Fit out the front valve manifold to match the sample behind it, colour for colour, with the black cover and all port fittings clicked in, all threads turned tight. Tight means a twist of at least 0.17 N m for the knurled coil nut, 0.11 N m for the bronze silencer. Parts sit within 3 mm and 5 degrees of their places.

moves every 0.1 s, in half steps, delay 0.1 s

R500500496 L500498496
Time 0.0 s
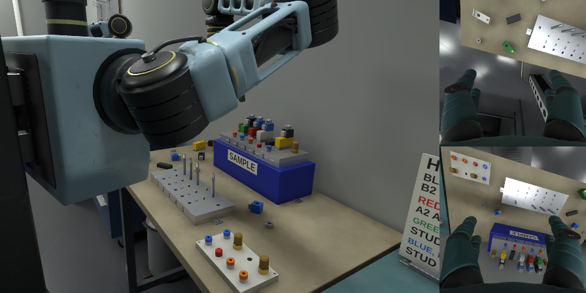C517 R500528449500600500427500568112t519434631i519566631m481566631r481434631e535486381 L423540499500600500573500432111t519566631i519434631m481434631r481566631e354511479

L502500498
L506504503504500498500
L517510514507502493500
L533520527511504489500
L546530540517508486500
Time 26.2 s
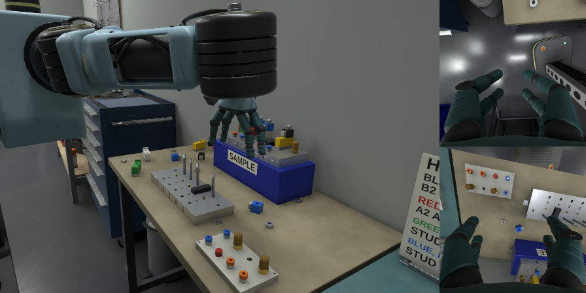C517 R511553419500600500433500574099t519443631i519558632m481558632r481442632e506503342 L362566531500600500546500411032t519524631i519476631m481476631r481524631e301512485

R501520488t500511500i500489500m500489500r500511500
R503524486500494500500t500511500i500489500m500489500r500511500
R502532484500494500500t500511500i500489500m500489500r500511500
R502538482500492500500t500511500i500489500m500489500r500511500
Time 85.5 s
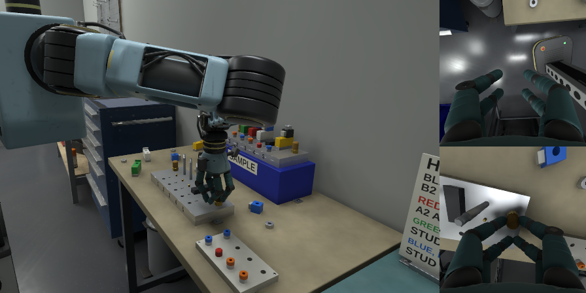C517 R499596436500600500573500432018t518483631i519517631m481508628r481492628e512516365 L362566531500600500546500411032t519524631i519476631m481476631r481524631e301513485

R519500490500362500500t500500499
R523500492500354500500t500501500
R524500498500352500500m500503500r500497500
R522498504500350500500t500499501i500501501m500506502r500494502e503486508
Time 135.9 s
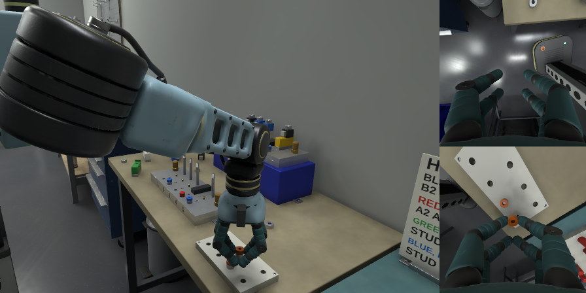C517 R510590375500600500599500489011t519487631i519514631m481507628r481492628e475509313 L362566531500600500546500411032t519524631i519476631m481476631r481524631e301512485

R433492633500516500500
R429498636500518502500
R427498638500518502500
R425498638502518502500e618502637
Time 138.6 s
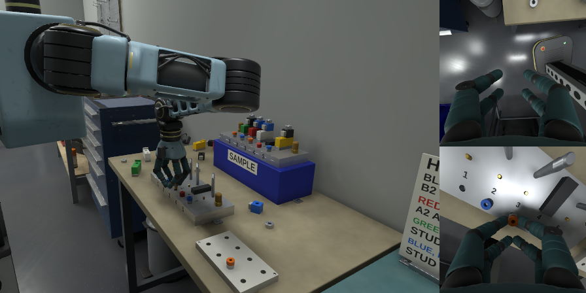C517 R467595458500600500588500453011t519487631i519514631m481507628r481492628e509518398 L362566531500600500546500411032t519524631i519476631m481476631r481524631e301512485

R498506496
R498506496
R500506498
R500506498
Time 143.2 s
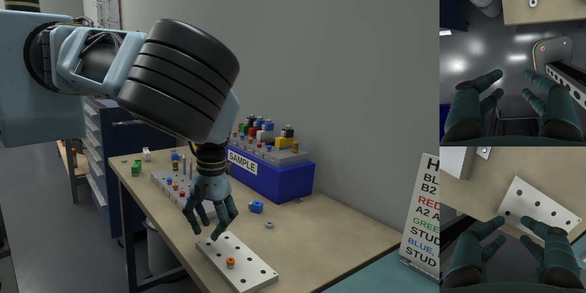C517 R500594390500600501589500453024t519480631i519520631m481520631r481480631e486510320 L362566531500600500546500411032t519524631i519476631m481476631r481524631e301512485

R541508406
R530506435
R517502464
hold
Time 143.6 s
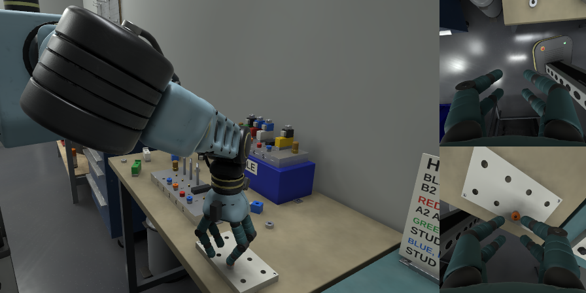C517 R506595377500600501589500453024t519480631i519520631m481520631r481480631e476509313 L362566531500600500546500411032t519524631i519476631m481476631r481524631e301512485

R502500496498500500500
R500500498
hold
hold
hold
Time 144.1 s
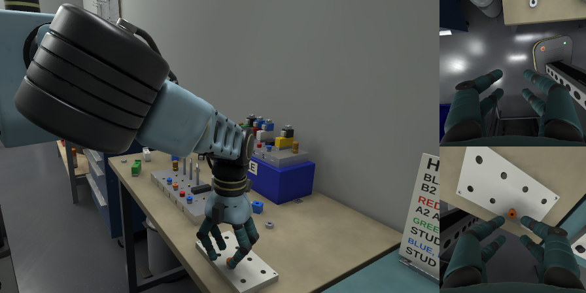C517 R507595376500600500589500453024t519480631i519520631m481520631r481480631e476508313 L362566531500600500546500411032t519524631i519476631m481476631r481524631e301512485

hold
R498500502
hold
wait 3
R500508500
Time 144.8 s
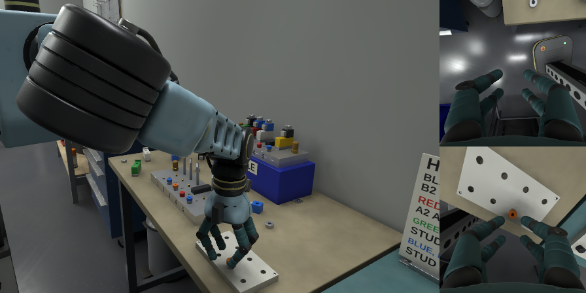C517 R506595376500600500589500453024t519480631i519520631m481520631r481480631e477508314 L362566531500600500546500411032t519524631i519476631m481476631r481524631e301512485

R500516500
R500528500
R500534500
R500532498
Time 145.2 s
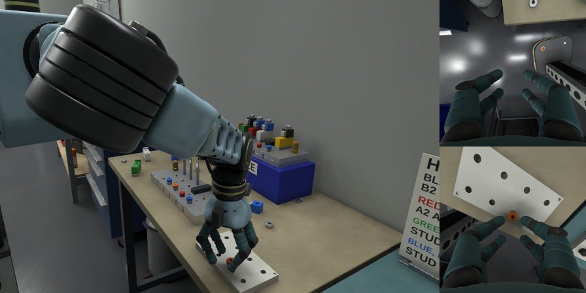C517 R506598377500600500589500453024t519480631i519520631m481520631r481480631e478509314 L362566531500600500546500411032t519524631i519476631m481476631r481524631e301512485

R498524498t500505500i500495500m500495500r500505500
R498516498r500509500
Rt500505500i500495500r500504501
R500504500t500505500i500495500m500495500r500504500
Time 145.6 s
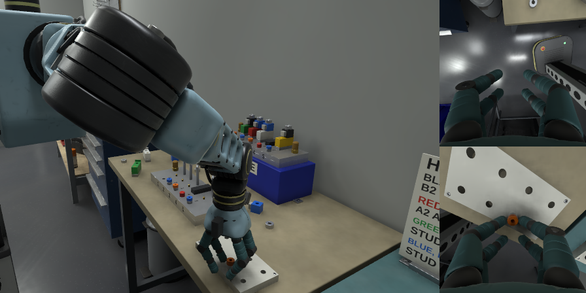C517 R506602376500600500589500453015t519485631i519516631m481516631r481486631e481509316 L362566531500600500546500411032t519524631i519476631m481476631r481524631e301512485

Ri500495500m500495500r500503500
Rt500501499i500497499m500498499r500503499
Rt500504498i500492497m500495498r500507498
R500498500t500505498i500491496m500494497r500507497
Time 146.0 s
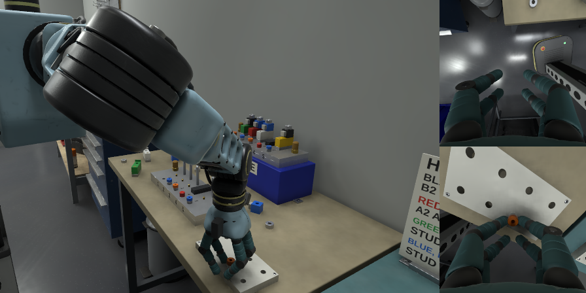C517 R506602377500600500589500453012t519486631i519515631m481512630r481489630e481509316 L362566531500600500546500411032t519524631i519476631m481476631r481524631e301512485

R500494500t500506498i500491497m500494498r500506498
R500486500
R498474500
R495454509e479504488
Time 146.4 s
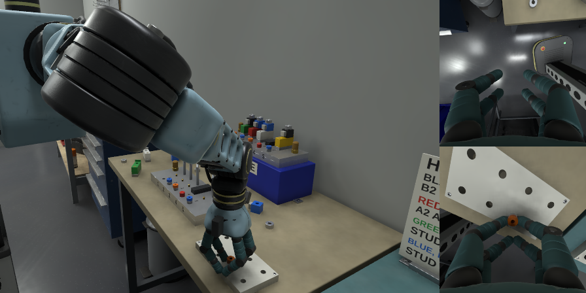C517 R507600377500600500589500453011t519486631i519514631m481508629r481494629e480508315 L362566531500600500546500411032t519524631i519476631m481476631r481524631e301512485

R488438521
R474436547
R461444574500502500500
R446462606
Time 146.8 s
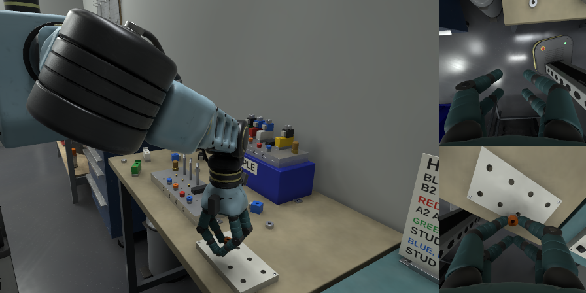C517 R503590383500600500588500453011t519487631i519514631m481508629r481494629e480509315 L362566531500600500546500411032t519524631i519476631m481476631r481524631e301512485

R436480625
R431492637500502500500
R427498640500504502500
R426498642e613502668
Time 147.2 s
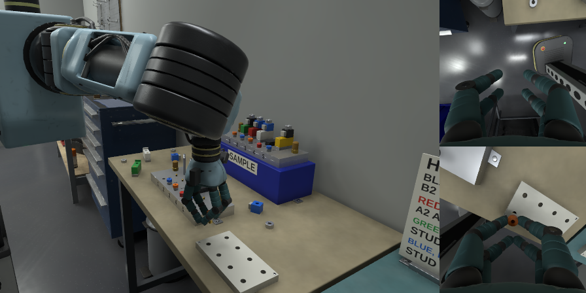C517 R494588402501600499588499452011t519487631i519514631m481508629r481494629e494510327 L362566531500600500546500411032t519524631i519476631m481476631r481524631e301512485

R425498640502504502500e592498678
R425498640
R423500640502502500500
R424500642502502500500
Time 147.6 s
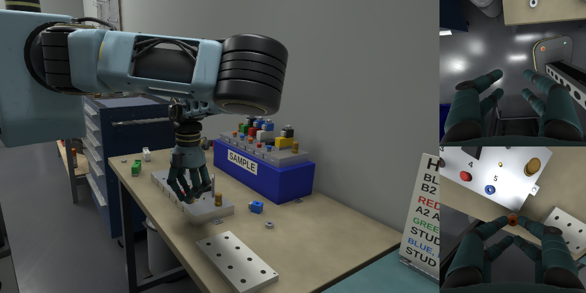C517 R480588429501600499587499450011t519487631i519514631m481508629r481494629e513510364 L362566531500600500546500411032t519524631i519476631m481476631r481524631e301512485

R423500640
R423498640504504502500
R423500640
R425500638504504502500e450514648
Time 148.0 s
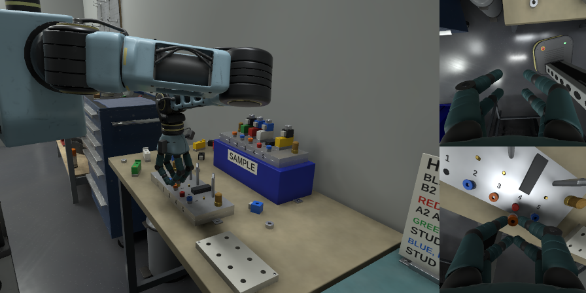C517 R467588453501600499586499449011t519487631i519514631m481508629r481494629e511514394 L362566531500600500546500411032t519524631i519476631m481476631r481524631e301512485

R429506634
R439518617
R449532595
R468538563504502500500
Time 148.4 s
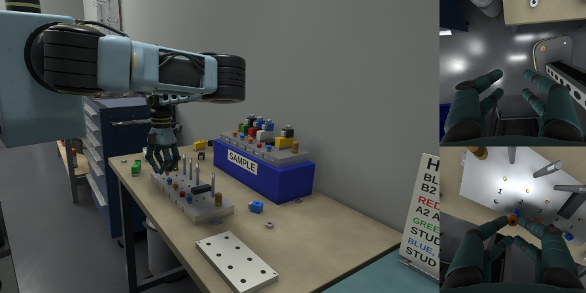C517 R456591473500600499585499448011t519487631i519514631m481508629r481494629e500517414 L362566532500600500546500411032t519524631i519476631m481476631r481524631e301512485

R481536536
R493522515
hold
hold
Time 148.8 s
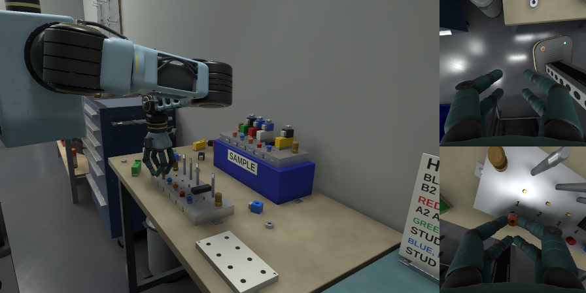C517 R453595478500600500585499447011t519487631i519514631m481508629r481494629e496520418 L362566531500600500546500411032t519524631i519476631m481476631r481524631e301512485

hold
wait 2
R502500496
hold
hold
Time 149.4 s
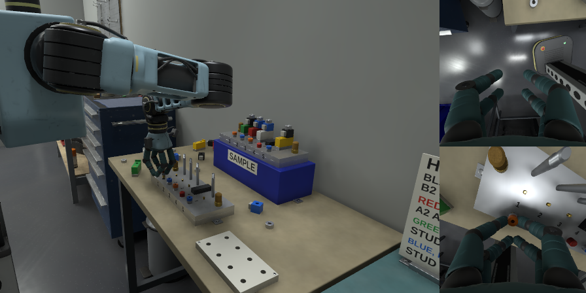C517 R454595478500600500585500447011t519487631i519514631m481508629r481494629e496520418 L362566531500600500546500411032t519524631i519476631m481476631r481524631e301512485

hold
R500500498
R500502496
R498504496
R500506496
R500508498i500490496
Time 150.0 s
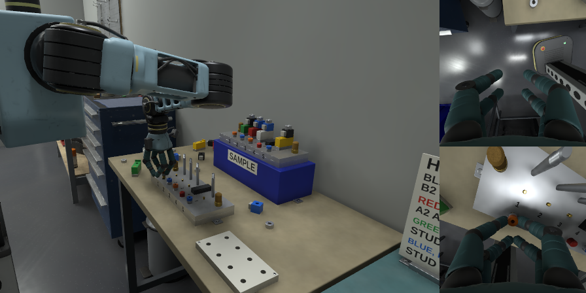C517 R453596478500600500585500447011t519487631i519514631m481508629r481494629e496520418 L362566531500600500546500411032t519524631i519476631m481476631r481524631e301512485

R500508498
hold
hold
hold
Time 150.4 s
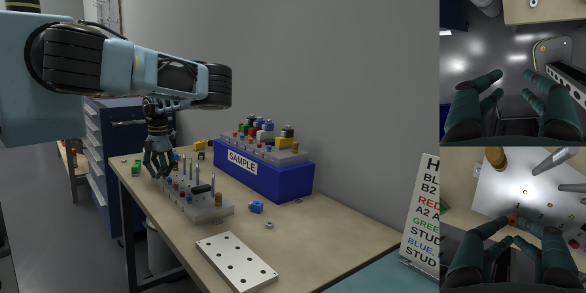C517 R454597478500600500585500447011t519486631i519514631m481508629r481494629e496521418 L362566531500600500546500411032t519524631i519476631m481476631r481524631e301512485

hold
hold
R500502496t500508498i500487495m500495498r500506498
R500504496t500516493i500475487m500483491r500517490
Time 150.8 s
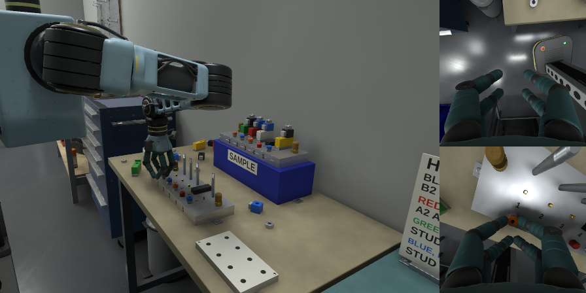C517 R453597478500600500585500447011t519486631i519514631m481508629r481494629e496521418 L362566531500600500546500411032t519524631i519476631m481476631r481524631e301512485

R500508496t500524487i500464476m500472481r500528480
R500510498t500525486i500463474m500471479r500528479
R500514498t500525486i500462474m500471479r500528479
R500516498
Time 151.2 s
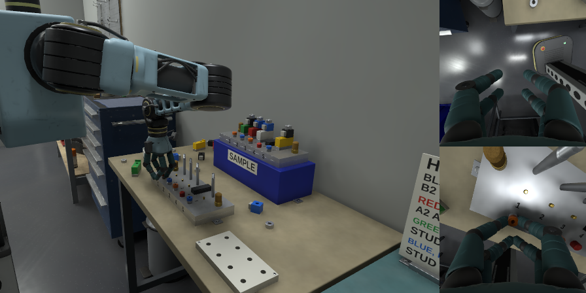C517 R453599478500600500585500447009t519488630i519513631m481506628r481496628e496522418 L362566531500600500546500411032t519524631i519476631m481476631r481524631e301512485

R500518498
R502522498
hold
hold
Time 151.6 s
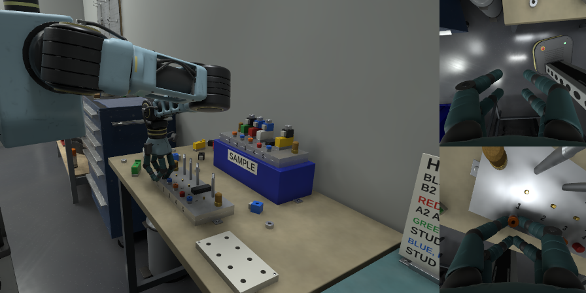C517 R453600478501600501585500447008t519489630i519513631m481505628r481496628e496522418 L362566531500600500546500411032t519524631i519476631m481476631r481524631e301512485

R502510498
R502502498
R502496498
R502492498
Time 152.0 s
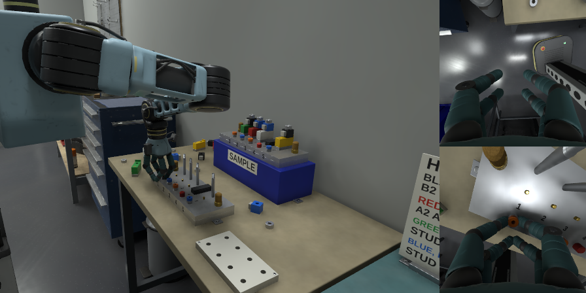C517 R453600478501600501585500447008t519489630i519513630m481505628r481496628e496522418 L362566531500600500546500411032t519524631i519476631m481476631r481524631e301512485

R502492496498500500500
hold
hold
hold
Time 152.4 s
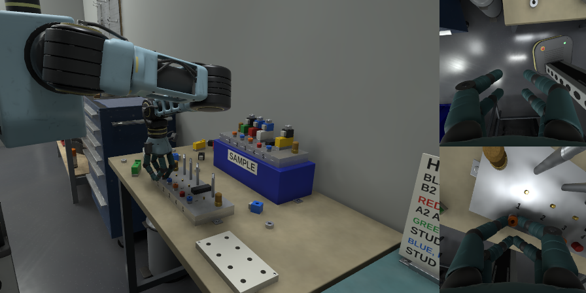C517 R453599478501600500585499447009t519488630i519513630m481505628r481496628e496522418 L362566532500600500546500411032t519524631i519476631m481476631r481524631e301512485

R500494498t500513494i500479490m500484491r500516491 L511504491500494500500
R500492498t500501500i500501500m500499500r500499500 L527510485500486500500
Rt500498500i500502500m500502500r500498500 L554522477500472500500
R502492496t500496500i500504500m500504500r500496500 L581534468500458500500
